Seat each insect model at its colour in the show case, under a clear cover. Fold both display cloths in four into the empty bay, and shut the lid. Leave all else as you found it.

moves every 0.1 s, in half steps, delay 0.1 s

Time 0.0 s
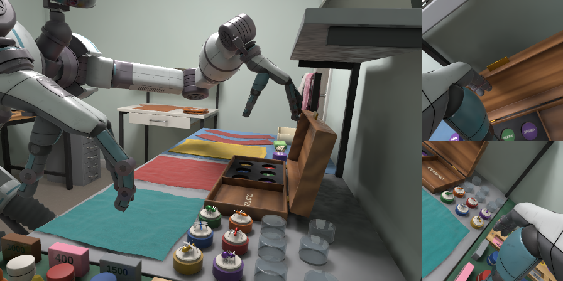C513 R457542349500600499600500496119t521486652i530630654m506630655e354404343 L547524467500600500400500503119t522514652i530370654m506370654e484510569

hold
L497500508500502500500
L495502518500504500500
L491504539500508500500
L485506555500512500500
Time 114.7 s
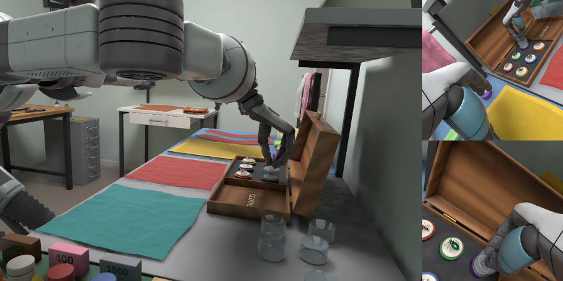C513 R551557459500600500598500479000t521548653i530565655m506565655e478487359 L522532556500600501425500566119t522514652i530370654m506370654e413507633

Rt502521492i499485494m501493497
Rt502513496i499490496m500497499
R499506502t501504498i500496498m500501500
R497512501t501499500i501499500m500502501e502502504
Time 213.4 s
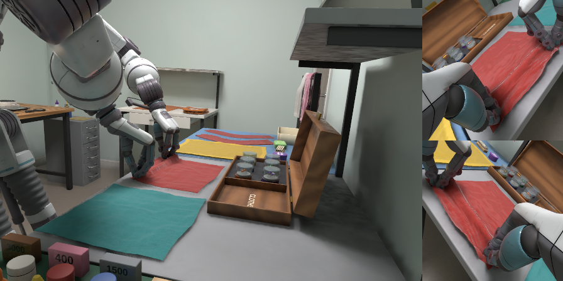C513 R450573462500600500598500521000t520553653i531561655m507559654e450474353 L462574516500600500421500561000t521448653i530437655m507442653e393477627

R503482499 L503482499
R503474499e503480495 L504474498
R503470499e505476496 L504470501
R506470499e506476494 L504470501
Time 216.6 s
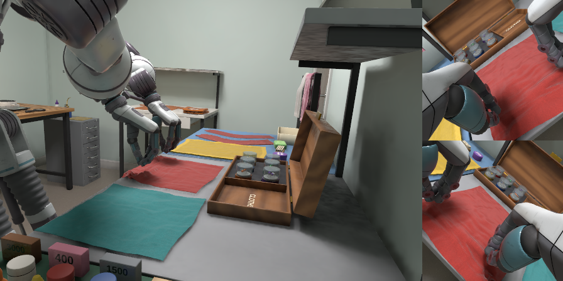C513 R453565467500600500600500504000t520553652i530565655m506563654e453474359 L463566511500600499406500535000t520449652i530435655m506437654e395482624

Lt500515501i501484502m499483501
Lt501523501i501478501m500478501
Lt500525500i500480500m500477500
Lt500516500i499485499m500485500
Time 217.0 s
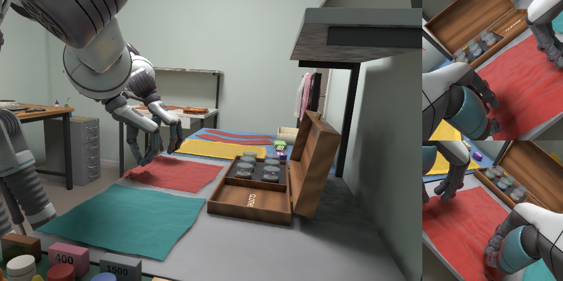C513 R453565467500600500600500504000t520552652i530565655m506563654e453474359 L463566511500600499406500535028t521466653i531417656m506418655e395482624

Li499492499
Lm500497500
Lt501500500
hold
Li500501500
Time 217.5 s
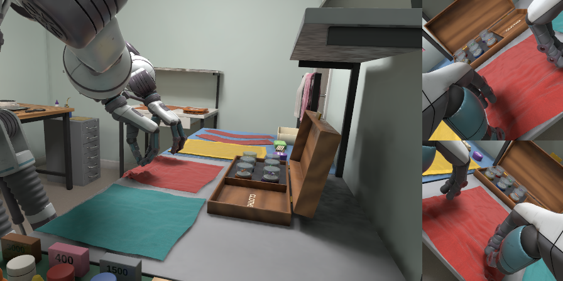C513 R453565467500600500600500504000t520552652i530565655m506563654e453474359 L463566511500600499406500535050t521477653i530407655m506407655e395482624

hold
Ri500499500
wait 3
Ri500498499
hold
hold
L500508500
L498516499
L498524499
L500524500
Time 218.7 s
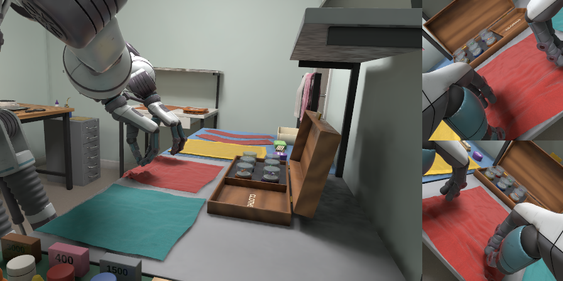C513 R453565467500600500600500504000t520552652i531565655m506563654e453474359 L463567511500600500406500535050t521477653i530407655m506407655e395483624

L502524501
L500520500
L498516499
L500514500
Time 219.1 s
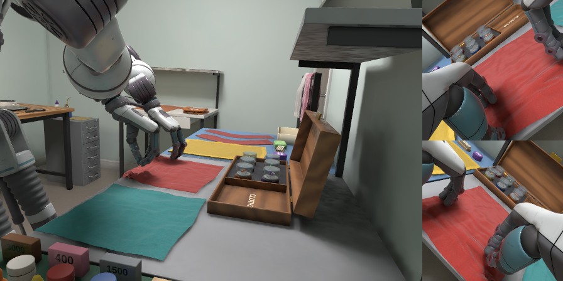C513 R453565467500600500600500504000t520552652i531565655m506563654e453474359 L463572511500600499406500535050t521477653i530407655m506407655e394485623

L502510501
hold
R500500500
L500504500
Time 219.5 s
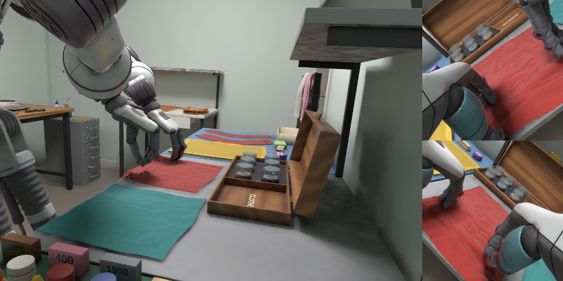C513 R453565467500600500600500504000t520552652i531565655m506563654e453474359 L463573511500600500406500535050t521477653i530407655m506407655e394486623

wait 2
L502504501500500500500i500501500m500501500
Lt500496500i500504500m500504500
Lt500495500i500505500m500505500
Rt501502499 Li500505500m500505500
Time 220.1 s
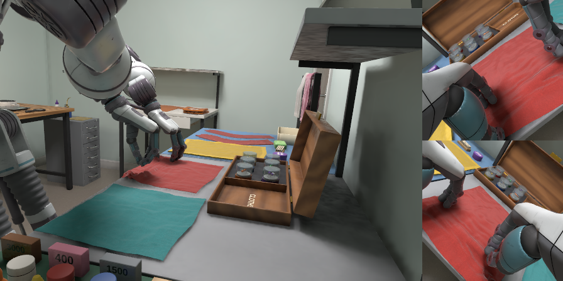C513 R453564467500600500600500504000t520552652i531565655m506563654e453474359 L463573511500600500406500535047t521476653i530410655m506409654e394486623

Lt500495500i500505500m500505500
Li500505500m500505500
Lt500495500i500505500m500505500
Lt500495500i500505500m500505500
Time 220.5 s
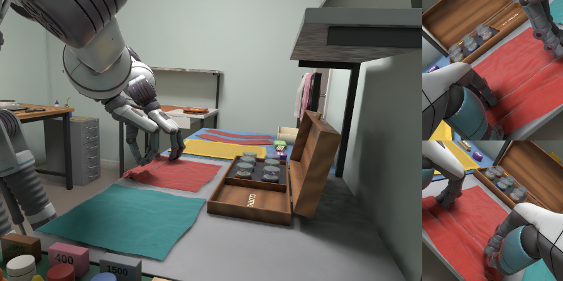C513 R453564467500600500600500504000t520551652i531565655m506563654e453474359 L463573511500600500406500535037t521473653i530416655m506416655e394486623

Lt500494500i500505500m500505500
Lt500494500i500506500m500505500
Lt500494500i500506500m500505500
Lt500494500i500506500m500505500
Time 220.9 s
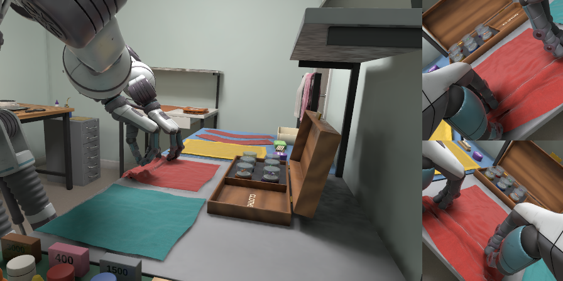C513 R453564467500600500600500504000t520551652i531565655m506563654e453474359 L463573511500600500406500535025t521468654i530422655m506422655e394486623

Lt501493500i500506500m500505500
Lt501493500i500506500m500505500
Lt501492500i500506500m500505500
Lt500492500i500507500m500505500
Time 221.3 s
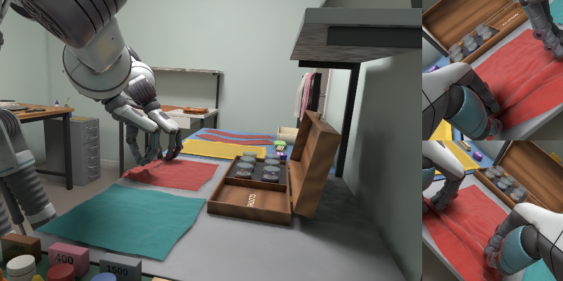C513 R453564467500600500600500504000t520551652i531565655m506563654e453474359 L463573511500600500406500535013t521462654i530430655m506429655e394486623

Lt500492499i500507499m500505500
Lt500491499i500508499m500506500
Lt500492499m500506500
Lt500497499i500502499m500504499
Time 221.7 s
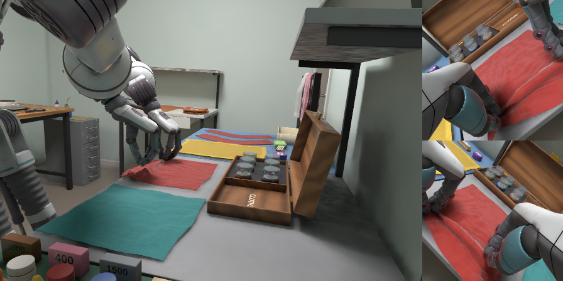C513 R453564467500600500600500504000t520551652i531565655m506563654e453474359 L463573511500600500406500535000t521455654i530438655m506434655e394486623

Lt500494498i499503499
Lt501491497i499505498m500503498
hold
hold
hold
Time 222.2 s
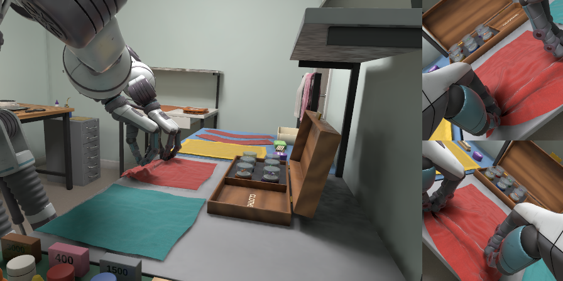C513 R453564467500600500600500504000t520551652i531565655m506563654e453474359 L463573511500600499406500535000t521452653i530439654m505437654e394486623

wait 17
Lt501489497i500507498m501503499
Lt503479493i499514495m501507497
L499502502t504468486i499521490m501510494
L499498502t505467485i498522489m501511494
L501494503t505467485i499522489
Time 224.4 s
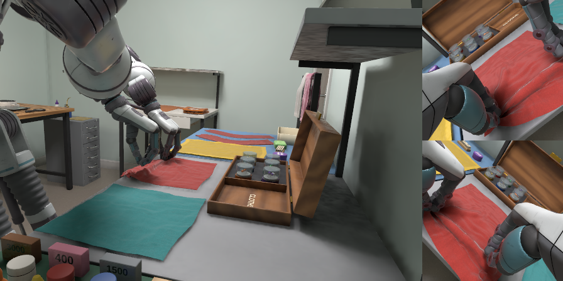C513 R453564467500600500600500504000t520551652i531565655m506563654e453474359 L463573511500600499406500535000t520451653i529439654m506437654e394486623

L502490501
L500486500
L498484499
L500482500
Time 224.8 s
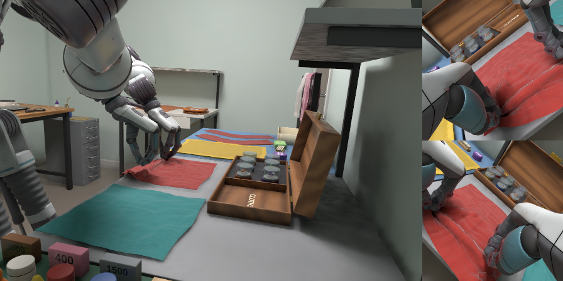C513 R453564467500600500600500504000t520551652i531565655m506563654e453474359 L463572511500600500406500535000t520451653i530441654m506437655e394485623

L500480500
L500480500
L500480500
L500482500
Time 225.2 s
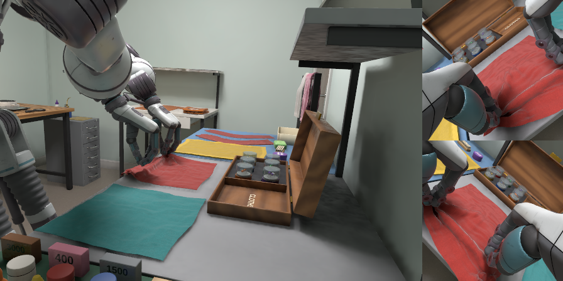C513 R453564467500600500600500504000t520551652i531565655m506563654e453474359 L463568511500600500406500535000t520451653i530441654m506437655e394484624

L500486500
hold
L500498500
hold
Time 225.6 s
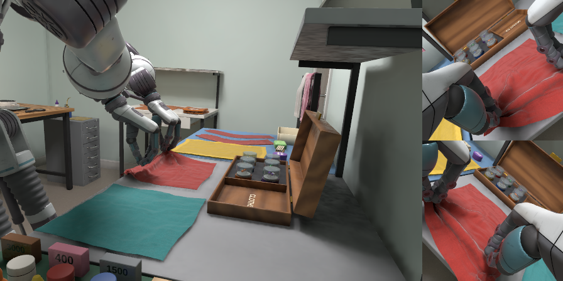C513 R453564467500600500600500504000t520551652i531565655m506563654e453474359 L463565511500600499406500535000t520451653i530441654m506437655e394482624

hold
R500502500500502500500t501500500i500501500m500503500
R499504497500506500500t501488502i501513502m500514502
R498506496500512500500t501475501i501524501m499529503
R496506495500516500500t500473500i500525500m500520500
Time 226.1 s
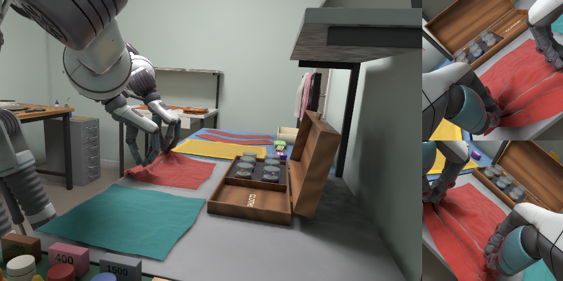C513 R453565467500600500600500501007t521545653i531573656m506573655e453475360 L463565511500600500406500535000t520451653i530441654m506437655e394482624

R495508497500518500500i499516499m500515498
R496510495498518499500
R496510495498518499500t501498500e498520513
R496510495500518500500e498518513
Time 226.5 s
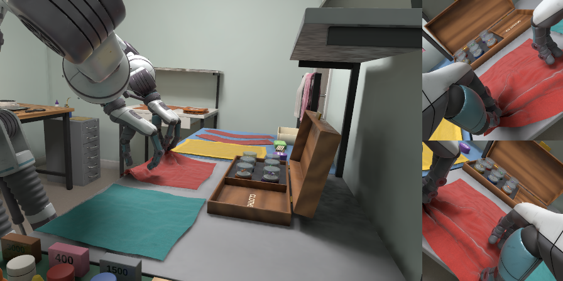C513 R452567466500600500599500489050t520522653i530593655m505593654e452480361 L463565511500600500406500535000t520451653i530441654m506437655e394482624

R496508495500518500500
R496510495500518500500
R496508495498518499500
R496508495498518499500
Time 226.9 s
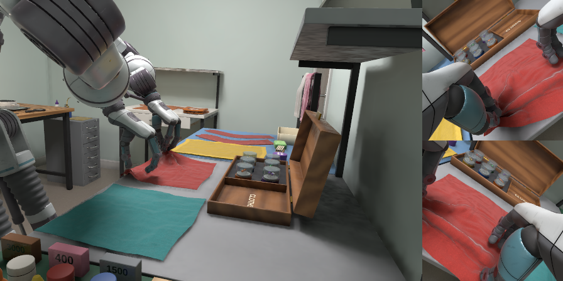C513 R451568465500600500597500477051t521522653i530594655m505593654e451484363 L463565511500600500406500535000t520451653i530441654m506437655e394482624

R498506496500514500500
R498506499500508500500
R500508500500504500500
R500512500
